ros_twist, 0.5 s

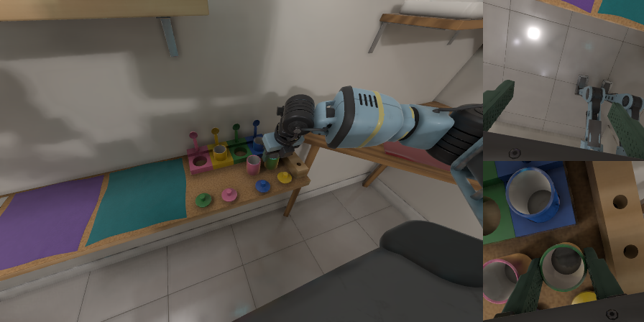R 566 -268 51, 35 0 -94, -2 -100 -1, 47. L 354 352 239, 0 0 -100, 0 -100 0, 110. Base. Head -20 46. Camera 225 -28 441, 65 -24 -72, -35 -94 0

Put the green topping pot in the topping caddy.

right_twist: {linear: {x: 0.005, y: 0.007, z: 0.110}, angular: {x: -0.01, y: -0.02, z: 0.00}}
right_gripper: {position: 0.043}
left_twist: {linear: {x: 0.000, y: 0.000, z: 0.000}, angular: {x: 0.00, y: 0.00, z: 0.00}}
left_gripper: {position: 0.110}
cmd_vel: {linear: {x: 0.000, y: 0.000}, angular: {z: 0.000}}
head: {pan: 0.00, tilt: 0.00}
